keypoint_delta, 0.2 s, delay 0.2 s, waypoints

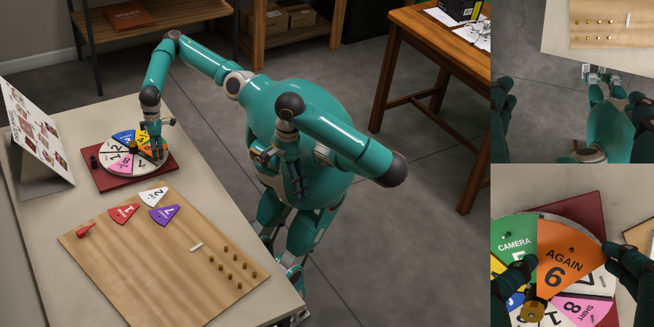R -293 1343 1572, 1 100 -1, 28 -2 -96, 74, tips 0 -48 145, 12 41 147, -12 46 146. L 127 1015 1082, 0 100 0, -61 0 79, 126, tips 0 75 145, 12 -74 147, -12 -74 147. Base. Camera 1426, 2 67 75, 100 -3 0

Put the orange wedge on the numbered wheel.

R500514501506500487496500515t500507500i500492499m500497500 L500500500499500499500500499 B500500500
